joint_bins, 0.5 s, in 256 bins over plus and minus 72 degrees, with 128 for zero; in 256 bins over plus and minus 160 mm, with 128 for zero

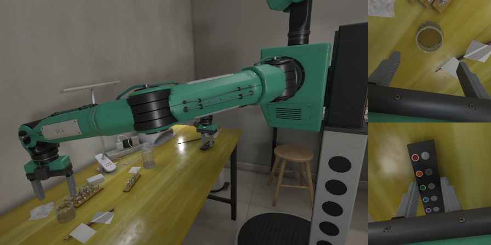R joints 60 21 -83 104 62 -93 -12, 478 -7 774, -1 0 -100, 100 6 -1, 34. L joints 83 64 -94 46 95 -81 -67, 607 733 862, -1 0 -100, -76 -65 1, 88. Torso joints 602. Base. Camera -62 921 1234, 57 -77 -29, -81 -58 -7

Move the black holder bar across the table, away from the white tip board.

127 128 127 127 127 129 128 55 128 128 128 128 128 128 128 204 128 128 128 128
